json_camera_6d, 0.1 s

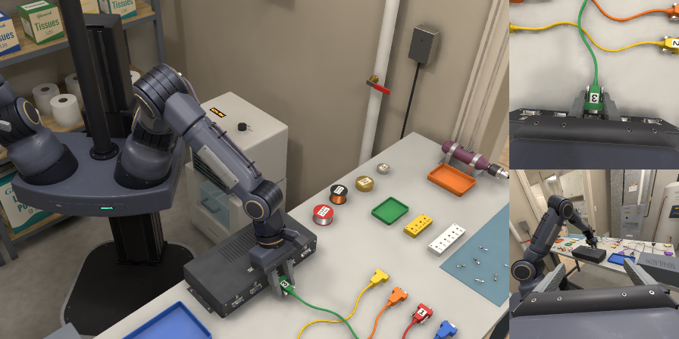R -569 -58 1077, 95 30 -7, -25 64 -73, 110. L 66 263 1149, 22 89 40, -75 42 -52, 31. Camera 1817, 0 -78 -63
{"right": {"position": [-0.569, -0.058, 1.077], "rotation": [0.172, -0.712, -0.680, -0.253, 0.635, -0.730], "gripper": 0.110}, "left": {"position": [0.066, 0.263, 1.149], "rotation": [0.628, 0.190, -0.755, -0.747, 0.419, -0.516], "gripper": 0.031}}

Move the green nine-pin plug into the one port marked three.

{"right": {"position": [-0.570, -0.058, 1.076], "rotation": [0.172, -0.713, -0.680, -0.253, 0.635, -0.730], "gripper": 0.110}, "left": {"position": [0.065, 0.262, 1.149], "rotation": [0.628, 0.190, -0.755, -0.747, 0.419, -0.516], "gripper": 0.000}}
